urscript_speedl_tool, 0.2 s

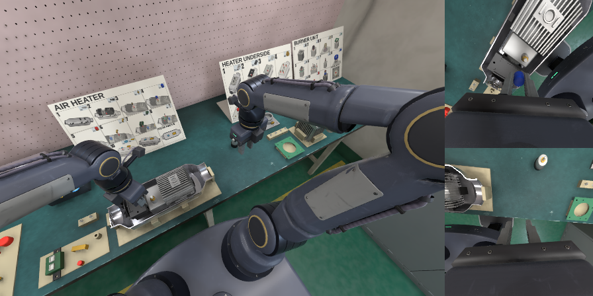R 80 479 358, 0 100 0, 78 0 62, 30. L -259 525 193, -1 100 -1, 88 0 -48, 21. Base. Head -29 53. Camera 672, 0 80 60, 100 0 0

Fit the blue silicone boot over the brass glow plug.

speedl(in_tool([0.001, 0.002, 0.001, 0.00, 0.00, 0.00]), a=5) # right
rq_move(186) # right
speedl(in_tool([0.110, 0.045, 0.002, -0.01, 0.01, -0.20]), a=5) # left
rq_move(254) # left
set_base([0.000, 0.000, 0.00])
set_head([0.00, 0.00])
